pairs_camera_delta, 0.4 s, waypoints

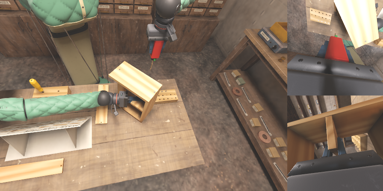R -20 29 813, 99 6 12, -13 51 85, 15. L 58 -218 671, -13 50 86, -97 9 -21, 42. Base. Camera 868, 13 -51 -85

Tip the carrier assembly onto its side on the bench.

R: position x=+1 y=-13 z=-22 rotation rx=-0.1 ry=+0.2 rz=+0.0 grip=-15 | L: position x=+44 y=+58 z=+96 rotation rx=+0.0 ry=+0.3 rz=-0.2 grip=-10 | base forward=+0 left=+0 turn_left=+0.0
